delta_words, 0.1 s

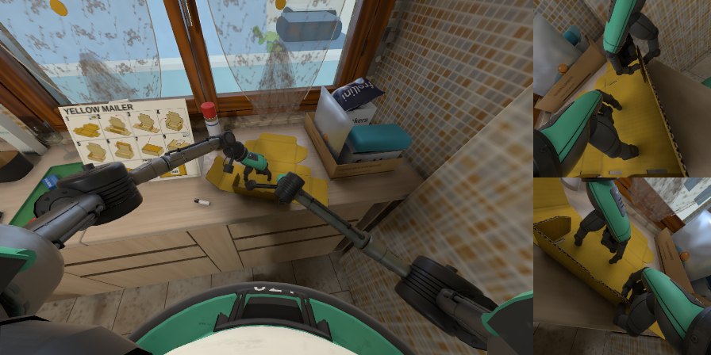R 54 546 364, 1 100 0, 11 0 99, 3, tips 17 32 104, 20 55 103, 6 44 70, -10 40 62, -21 39 56. L -33 561 456, 1 100 2, -100 1 -6, 53, tips 15 1 124, 14 -89 126, 6 -44 66, -10 -41 59, -21 -40 54. Base. Head 3 50. Camera 578, 0 77 64, 100 0 0

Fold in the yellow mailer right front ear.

R left 4 down 3 away 4 tipaway 0 close 3t502509497i501492499m500500497r500500497l500501498 L left 4 down 19 near 1 tipaway 0 close 15t499495501i501499500m500501504r500500503l500501503 B500500500
